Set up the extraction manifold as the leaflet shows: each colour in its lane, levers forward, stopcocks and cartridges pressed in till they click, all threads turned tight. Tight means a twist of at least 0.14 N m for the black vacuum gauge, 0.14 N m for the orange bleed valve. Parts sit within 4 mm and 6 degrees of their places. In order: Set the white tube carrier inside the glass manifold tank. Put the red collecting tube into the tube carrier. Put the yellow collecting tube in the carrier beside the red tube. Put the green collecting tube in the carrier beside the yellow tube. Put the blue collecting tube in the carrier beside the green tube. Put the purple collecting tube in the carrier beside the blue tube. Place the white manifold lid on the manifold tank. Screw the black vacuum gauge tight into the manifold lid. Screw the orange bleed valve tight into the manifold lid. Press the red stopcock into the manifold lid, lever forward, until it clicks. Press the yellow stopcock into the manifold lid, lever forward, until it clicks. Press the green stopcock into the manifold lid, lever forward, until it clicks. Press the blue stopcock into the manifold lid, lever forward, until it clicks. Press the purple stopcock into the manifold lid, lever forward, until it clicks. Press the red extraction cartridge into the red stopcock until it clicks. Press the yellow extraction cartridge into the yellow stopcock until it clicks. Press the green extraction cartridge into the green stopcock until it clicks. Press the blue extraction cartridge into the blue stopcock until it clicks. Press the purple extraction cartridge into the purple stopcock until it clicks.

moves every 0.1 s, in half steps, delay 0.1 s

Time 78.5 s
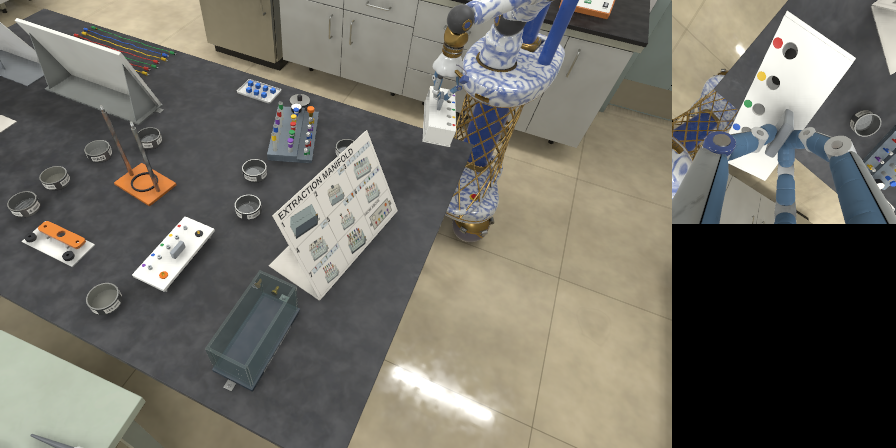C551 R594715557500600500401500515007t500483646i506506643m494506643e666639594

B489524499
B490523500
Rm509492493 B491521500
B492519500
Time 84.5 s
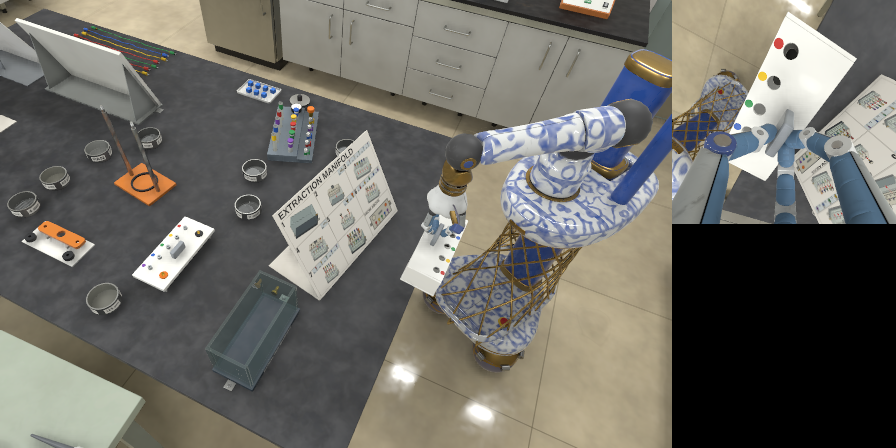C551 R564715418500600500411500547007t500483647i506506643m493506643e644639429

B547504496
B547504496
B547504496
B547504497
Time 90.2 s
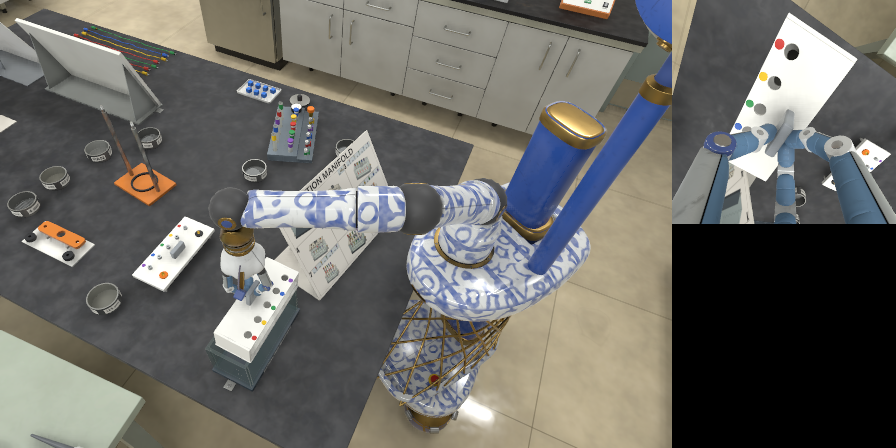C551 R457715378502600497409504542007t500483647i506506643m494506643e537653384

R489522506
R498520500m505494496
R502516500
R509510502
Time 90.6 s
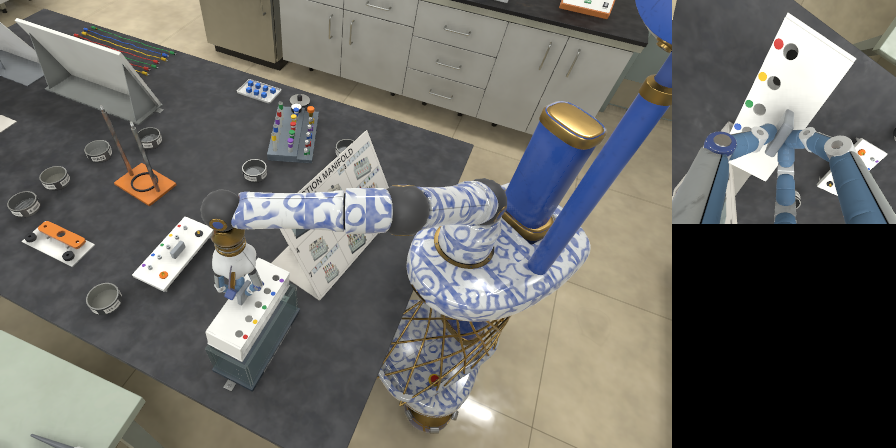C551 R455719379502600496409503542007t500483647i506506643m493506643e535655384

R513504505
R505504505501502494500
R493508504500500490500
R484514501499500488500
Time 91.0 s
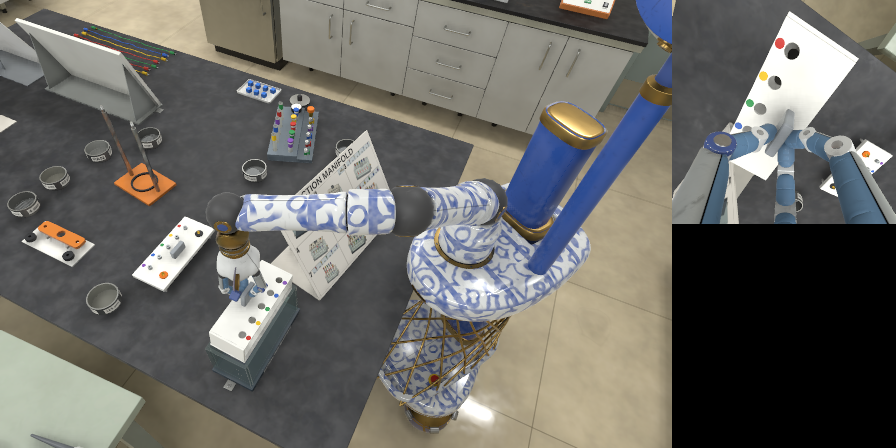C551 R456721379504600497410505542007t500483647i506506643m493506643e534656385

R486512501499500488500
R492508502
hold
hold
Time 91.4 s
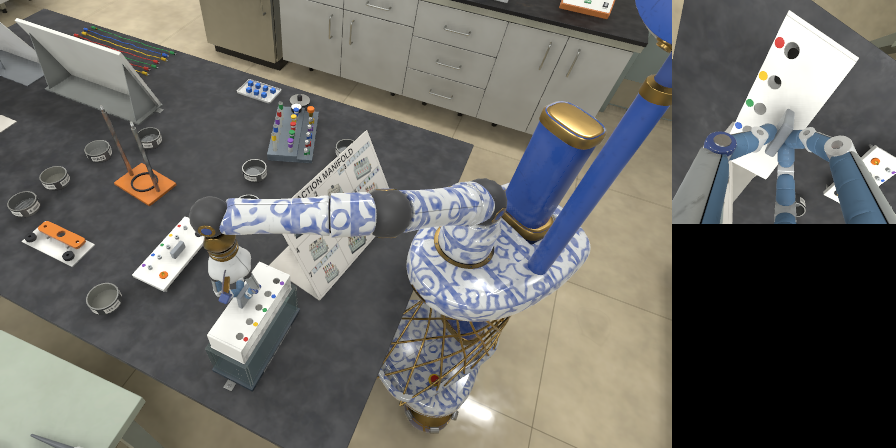C551 R453724380511599497410511542007t500483647i506506643m493506643e528661388

hold
R500516500
R500534500
R500548500
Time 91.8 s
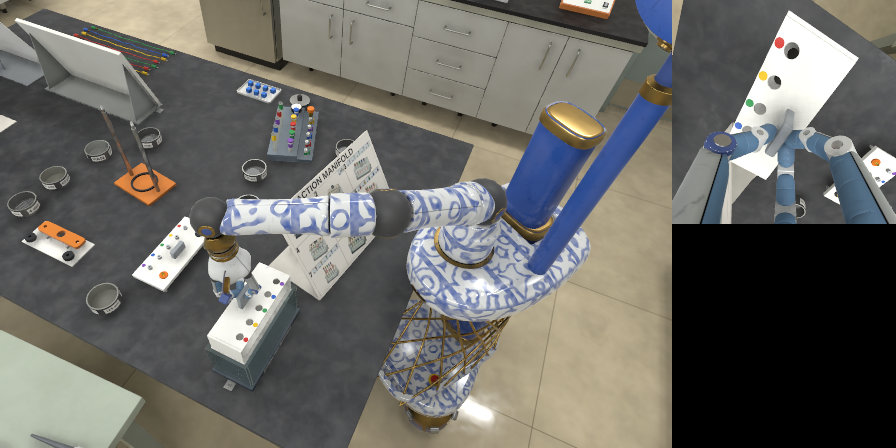C551 R454727380511599496410511542007t500483647i506506643m493506643e528662387

R500552500
R500554500
R498554500502500500500
R500554500e491532488
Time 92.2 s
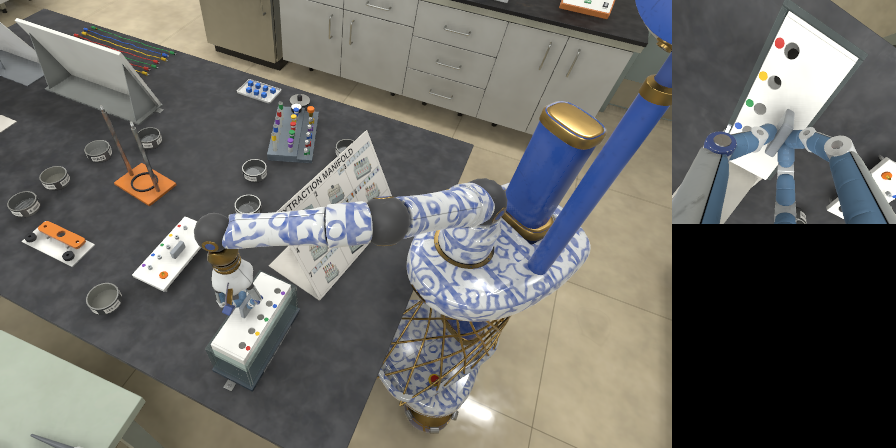C551 R454738380511599497410511542007t500483647i506506643m493506643e528666385

R498552500
R500544500
R500536500
R500526500
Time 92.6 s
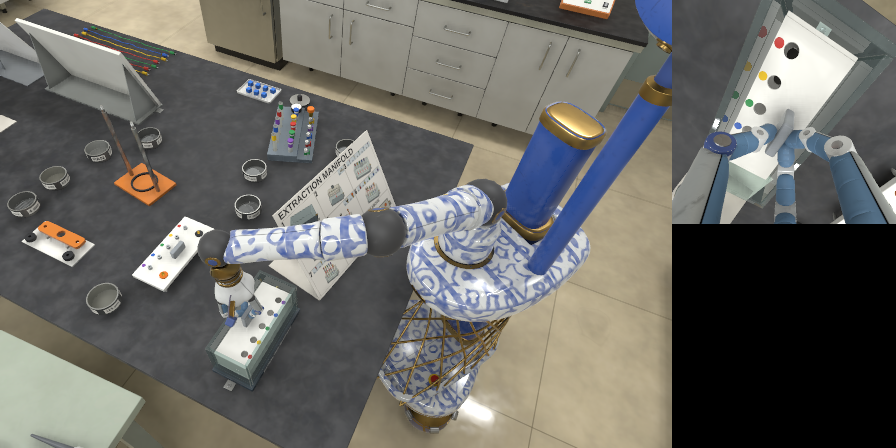C551 R453749380511599497410511542007t500483647i506506643m493506643e527672384

R500514500
R500506502
hold
hold
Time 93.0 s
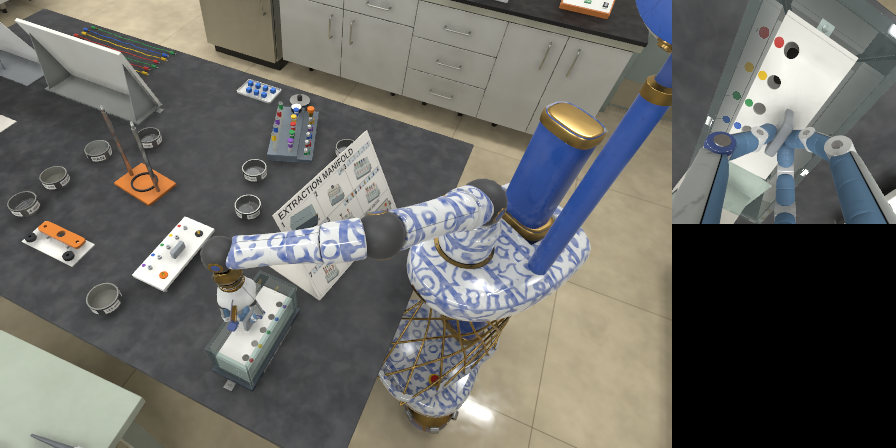C551 R454752379511599497410511542008t500481647i506506643m493506643e527672383

Rt500506497i498497498m503498498
R498502502t500499500i499500500m501500500
R498500502i501501500m499501500
R498498502t500499500i502501500m498501500
R498488502t500499500i502502500m498502500
R498476502t500498499i503502500m497502500
R500458502i503502500m497502500
R500448498500498502500t500501499i500501500m499500500
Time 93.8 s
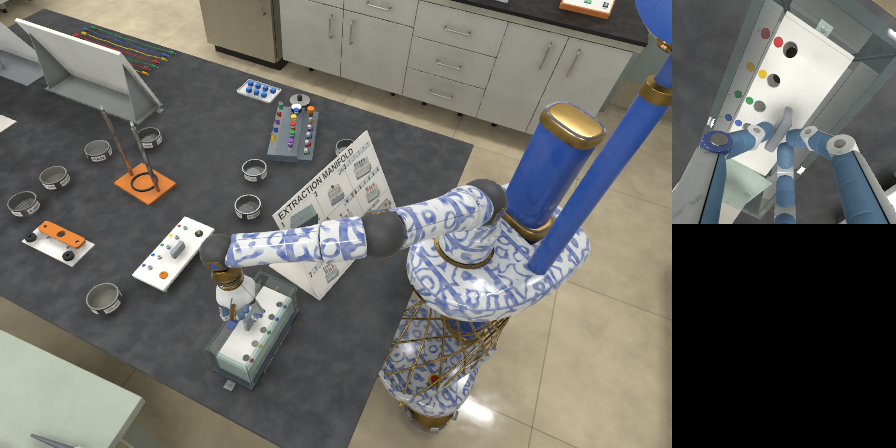C551 R453749380511599497410511542014t500479647i509507643m491507643e527670384

R496454493502490512500t500502500i503501502m497501502
R495466487505484522500i505501503m496501503
R498482490505488515500i506501502m495501502
R499494496503494505500m496501501
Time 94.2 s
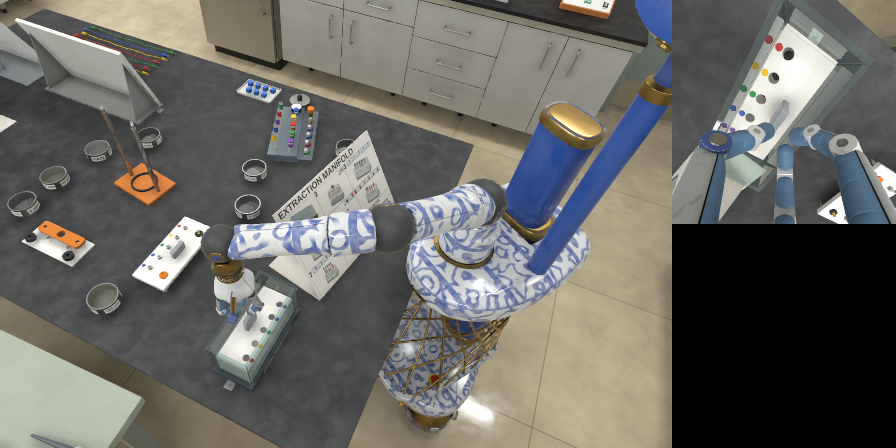C551 R452740378501600500406501535018t500480646i513509645m487508645e533664381

Ri503501501m497501501
hold
hold
B497500501
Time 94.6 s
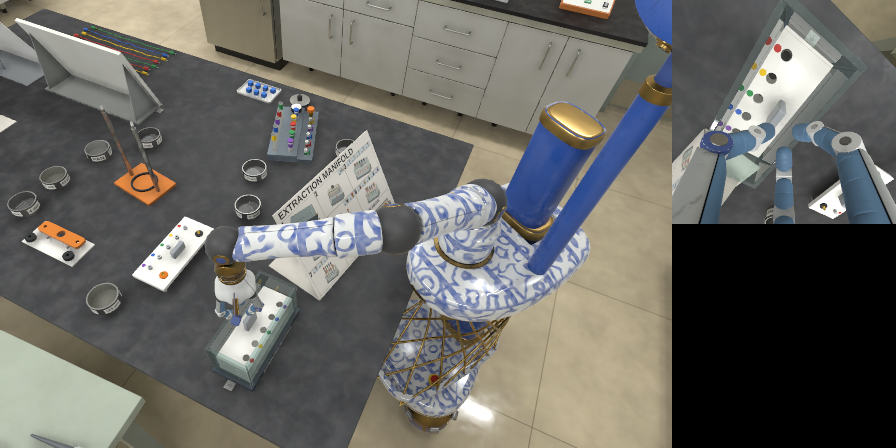C551 R452740378500600501406500534022t500481646i516510646m484509646e533664380

B491500502
B484500504
B478501506
B472501507
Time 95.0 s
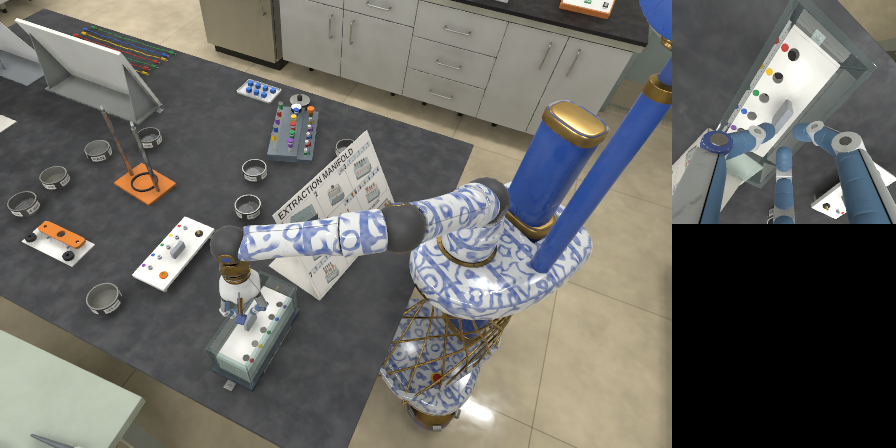C551 R457740379500600501406500533022t500481646i516510646m484509646e539664383

B466500508
B460500510
B455501512
B450501513
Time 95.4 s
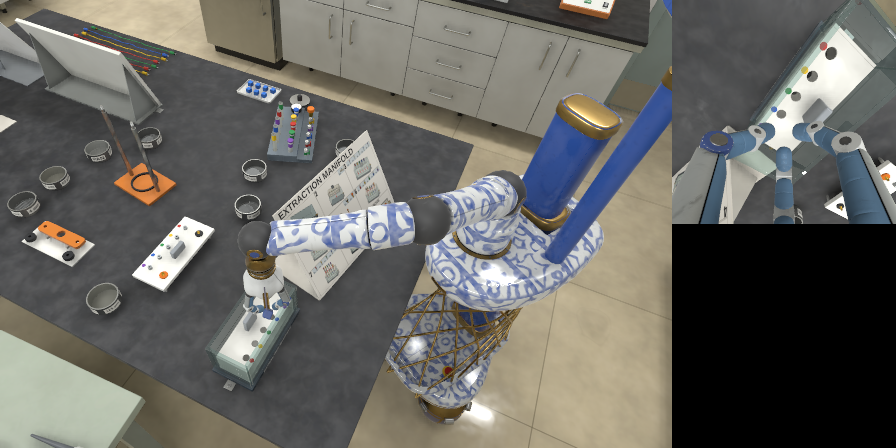C551 R472740383500600501405500531022t500481646i516510646m484509646e555664389

B445500514
B440500515
B437500516
B434501517
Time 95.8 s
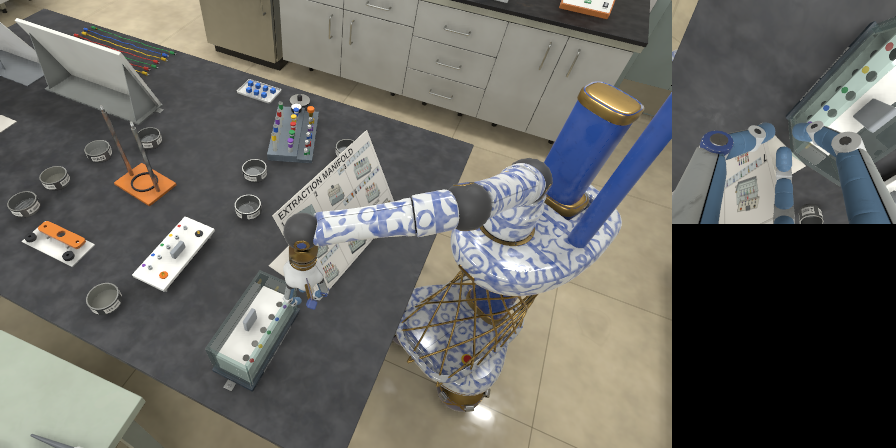C551 R495740390500600501404500526022t500481646i516510646m484509646e578664400

B431501517
B429500518
B427500519
B426500519
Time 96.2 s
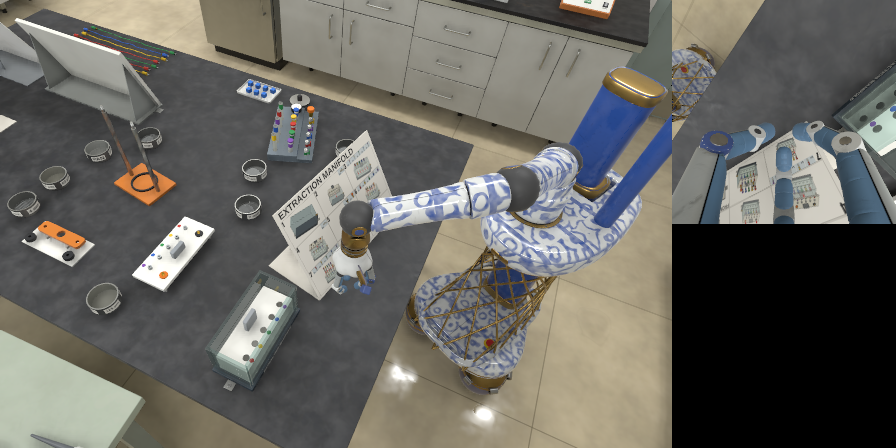C551 R523740399500600501402500521022t500481646i516510646m484509646e607664415

B426500518
B427500518
B427501518
B428501518
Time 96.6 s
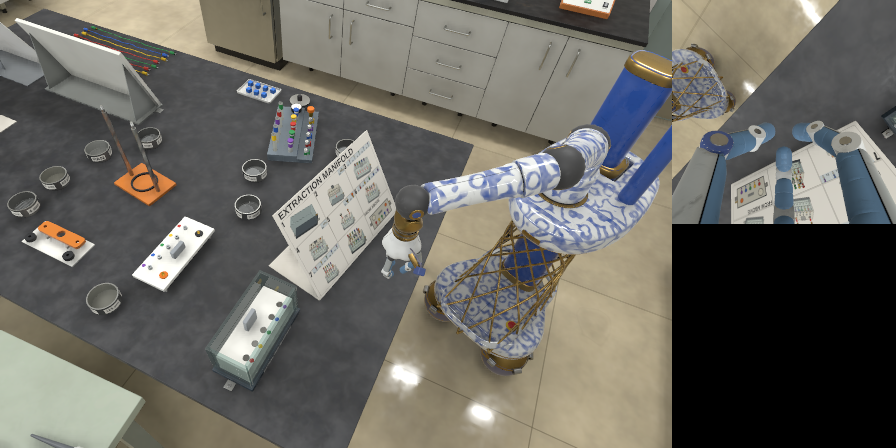C551 R552740411500600501401500516022t500481646i516510646m484509646e635664431

B430500518
B433500517
B437500516
B440501515
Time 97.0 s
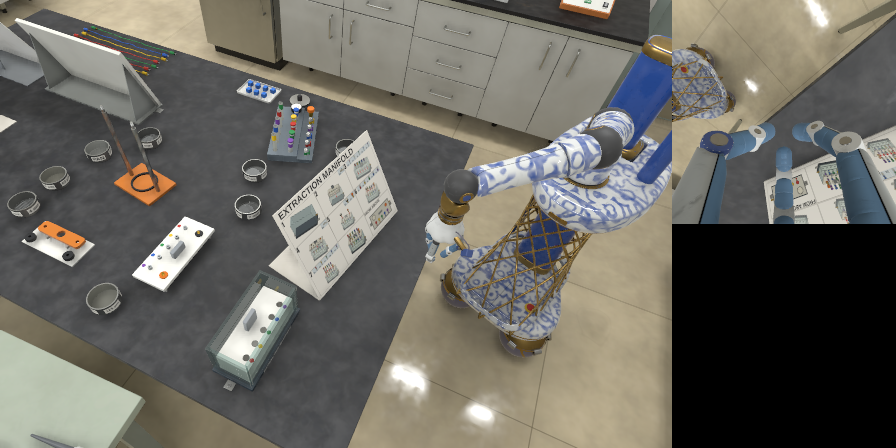C551 R579740424500600501401500511022t500481646i516510646m484509646e660664448

B444501515
B449500513
B454500512
B459501510
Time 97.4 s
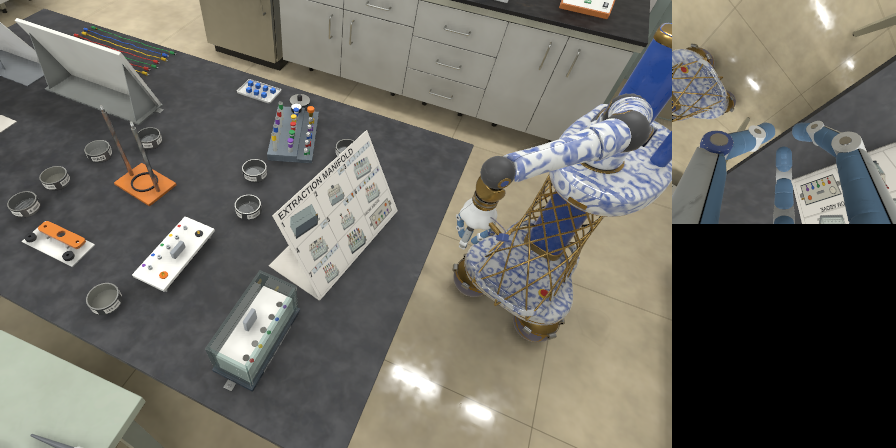C551 R600740435500600501400500506022t500481646i516510646m484509646e679664461

B465501509
B471500508
B477500506
B483500504
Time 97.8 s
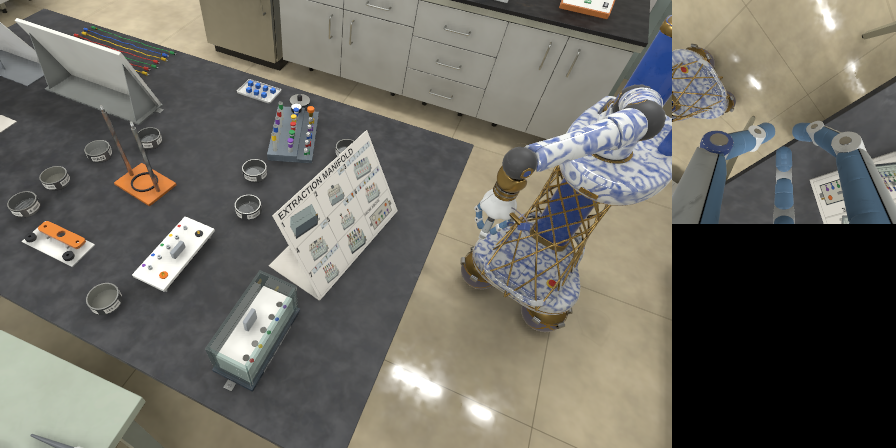C551 R613740442500600501400500504022t500481646i516510646m484509646e689664470

B490500502
B496500501
B498498500
B497494499
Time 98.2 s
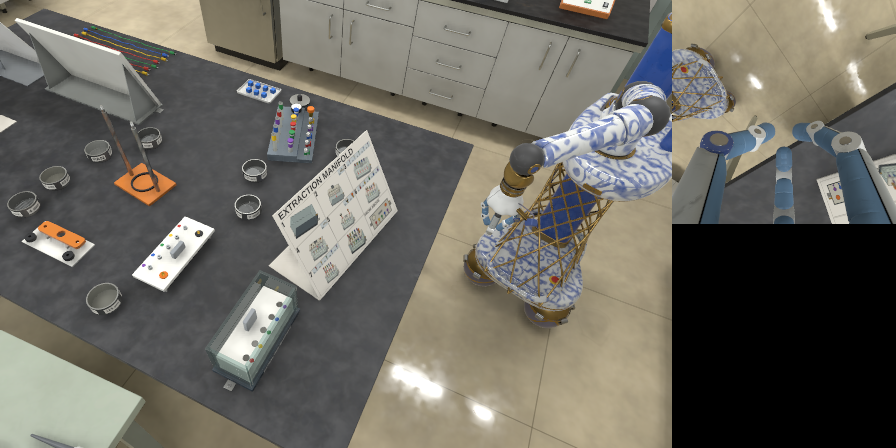C551 R616740444500600501400500503022t500481646i516510646m484509646e691664472

B494490499
B492486498
B490481498
B488477498
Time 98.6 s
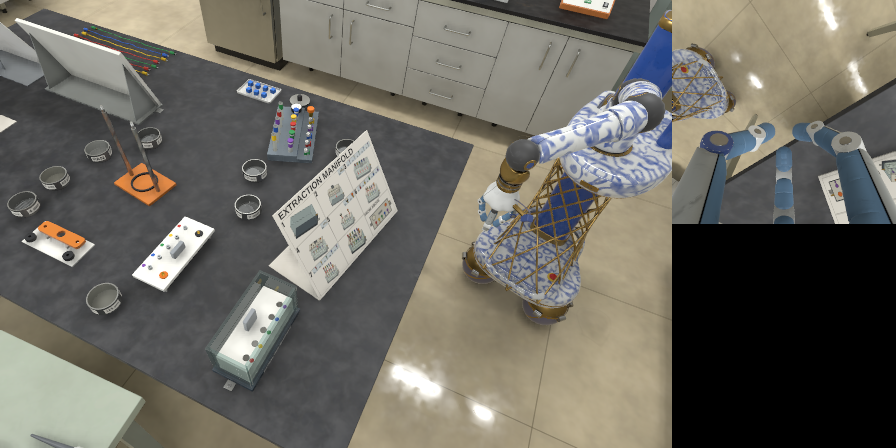C551 R613740450500600501400500504022t500481646i516510646m484509646e689664479

B486474497
B483471497
B481468497
B480465496
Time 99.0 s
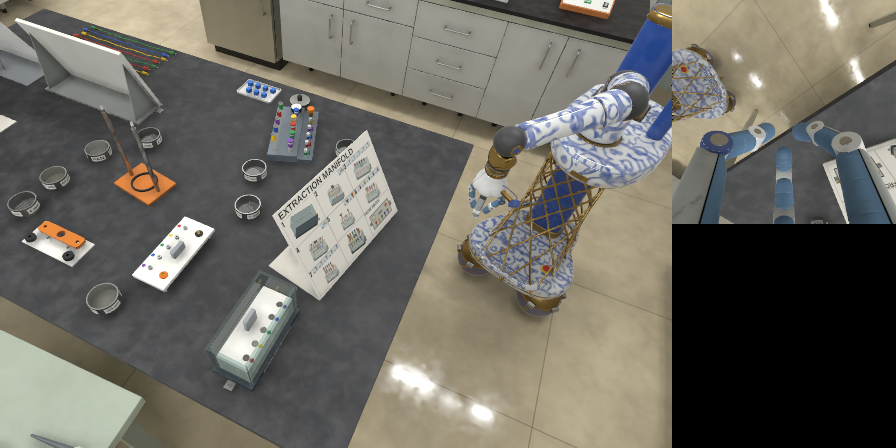C551 R608740464500600501400500504022t500481646i516510646m484509646e683664492

B479462495
B477459495
B475457496
B475455496
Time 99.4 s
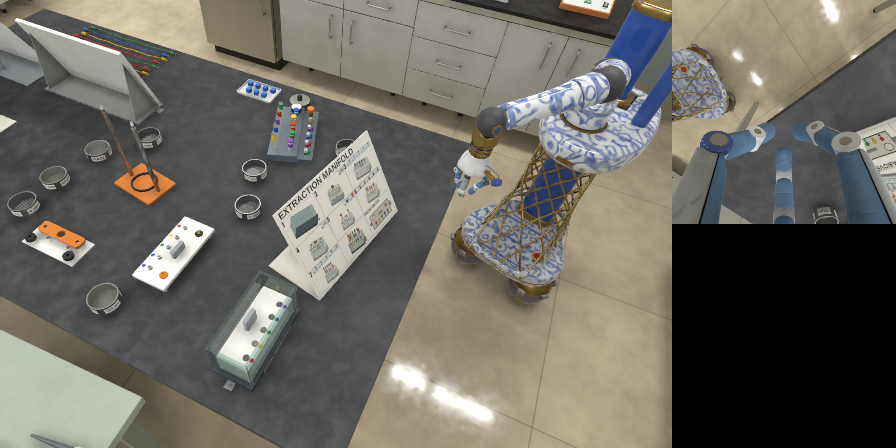C551 R600740484500600501400500506022t500481646i516510646m484509646e676664512

B474454495
B473453494
B473452494
B473451495
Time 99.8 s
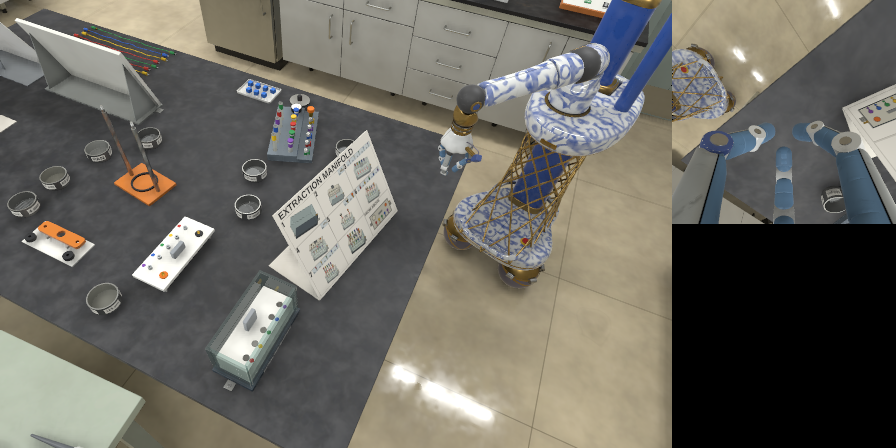C551 R592740508500600501400500507022t500481646i516510646m484509646e668664535

B473452495
B473452495
B473453495
B474454495
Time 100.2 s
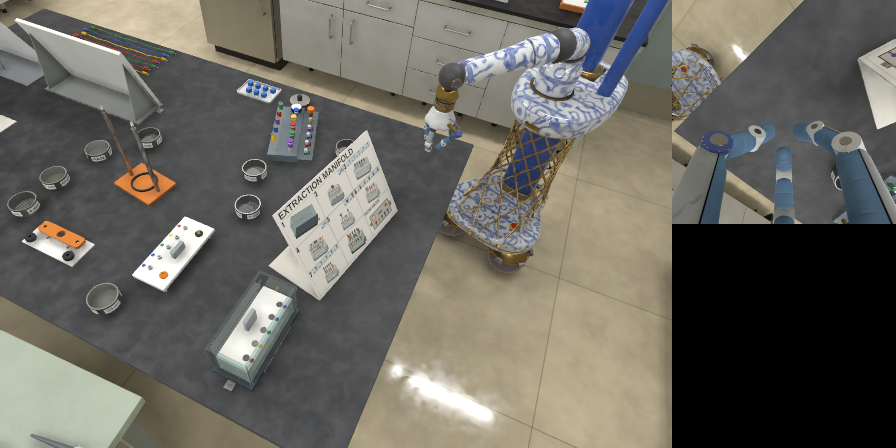C551 R583740533500600501400500509022t500481646i516510646m484509646e660664559

B475456495
B476458495
B477460496
B478462496
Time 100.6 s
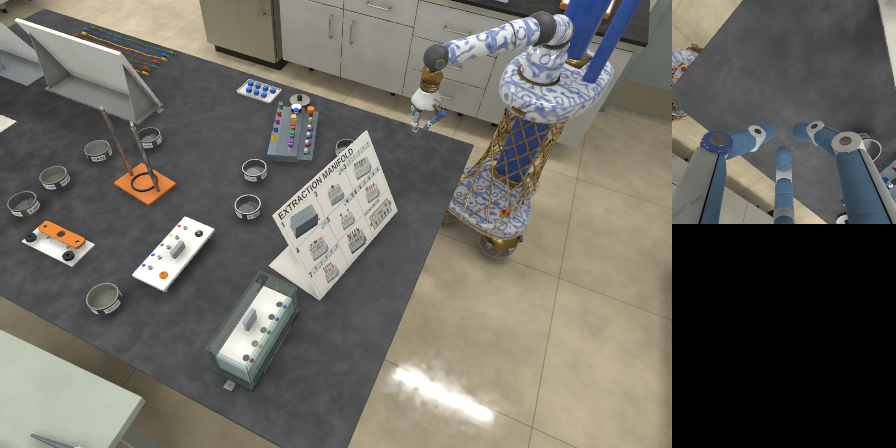C551 R576740555500600501401500510022t500481646i516510646m484509646e653664580

B480464496
B482467496
B484471497
B485475498
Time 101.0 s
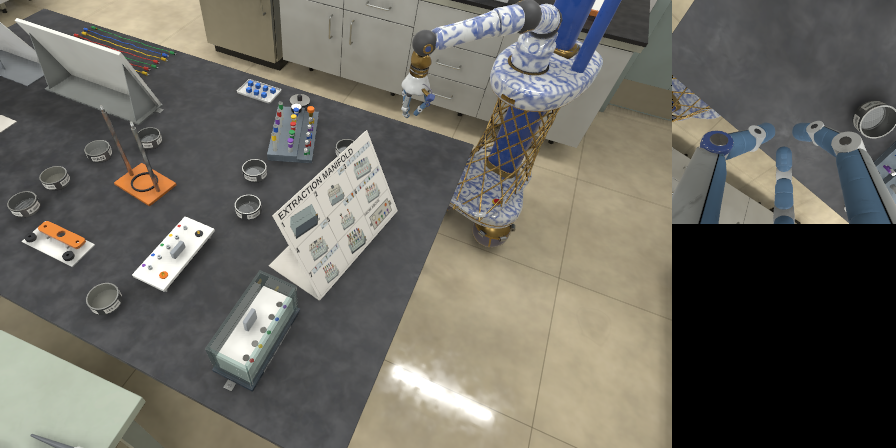C551 R570740574500600501401500511022t500481646i516510646m484509646e648664596

B487479498
B490482498
B493486498
B495490499
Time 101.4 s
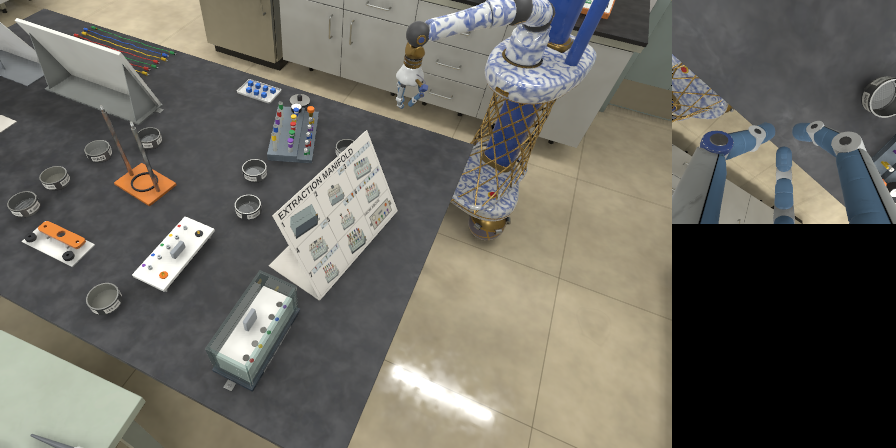C551 R567740584500600501401500512022t500481646i516510646m484509646e645664605

B497494499
hold
B503496500
B509490500
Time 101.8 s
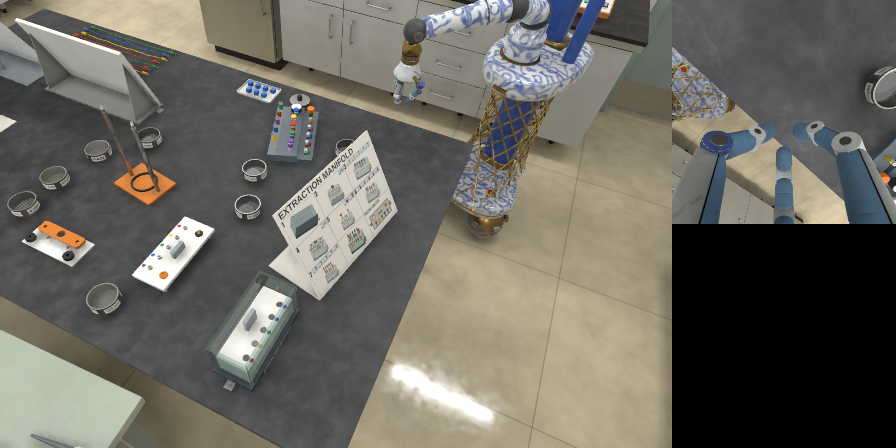C551 R566740587500600501401500512022t500481646i516510646m484509646e644664607

B515484500
B520479499
B524473499
B528468500
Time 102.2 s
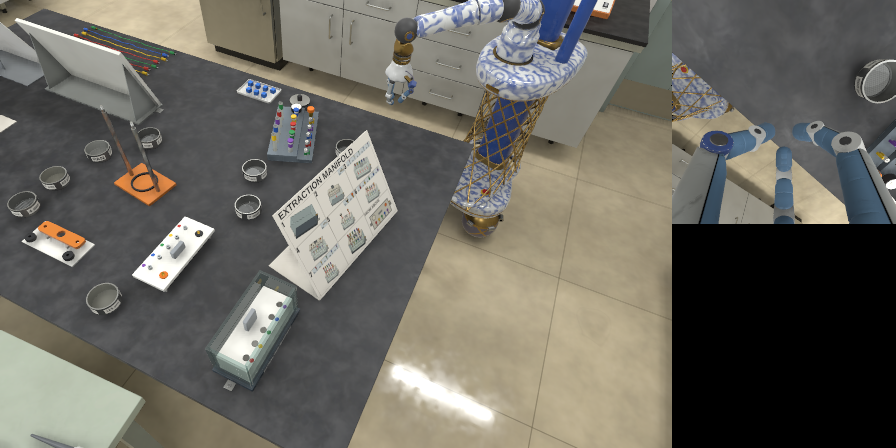C551 R556740588500600501401500512022t500481646i516510646m484509646e631664608

B533464500
B536460499
B538457499
B540455499
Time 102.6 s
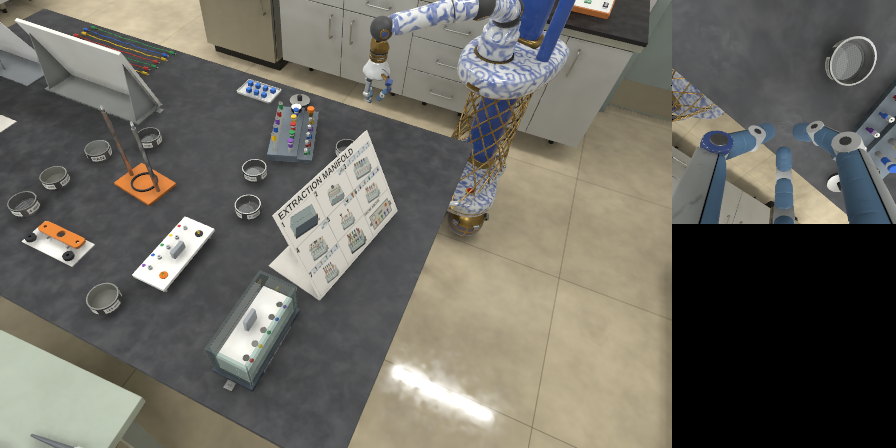C551 R534740589500600501401500513022t500481646i516510646m484509646e609664610

B542454499
B542453499
B542453499
R500498502 B541455499
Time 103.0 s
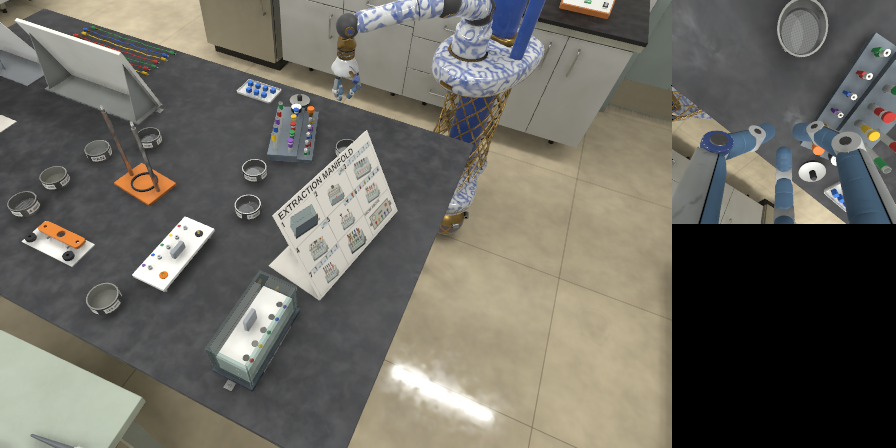C551 R507740592500600501401500513022t500481646i516510646m484509646e582664612

B539457498
B537459499
B534462499
B530466499
